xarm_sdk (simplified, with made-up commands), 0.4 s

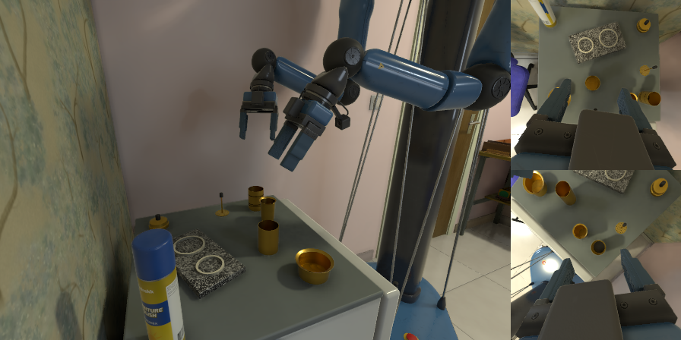R 443 -252 226, 32 25 -91, 61 -79 0, 78. L 542 -48 221, 48 -23 -85, -43 -90 0, 78. Base. Camera 897 313 361, -59 -74 -32, -78 62 -1
right.set_servo_cartesian([443.1, -252.0, 226.4, -179.8, -24.0, 37.7])
right.set_gripper_position(705)
left.set_servo_cartesian([541.6, -48.0, 220.9, -179.8, -32.1, -25.8])
left.set_gripper_position(705)
base.move(0.0, 0.0, 0.0)

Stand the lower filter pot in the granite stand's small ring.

right.set_servo_cartesian([443.5, -252.2, 190.0, -179.8, -23.9, 37.7])
left.set_servo_cartesian([541.2, -47.8, 184.7, -179.8, -32.0, -25.8])
base.move(0.1, -0.1, 0.0)
